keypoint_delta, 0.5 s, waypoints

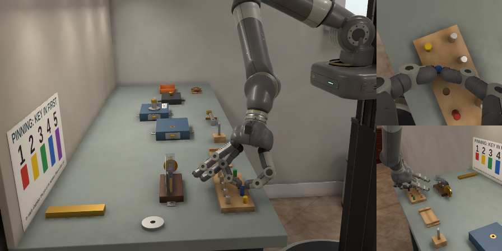R 130 465 936, -25 85 -47, -92 -6 38, 5, tips 0 -16 158, 30 120 161, 0 12 160, -30 117 164. Base. Camera 504, -1 30 95, 100 3 0

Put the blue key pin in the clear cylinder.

R471438518495499501504500498t500502499i500491507m500497499r500497502
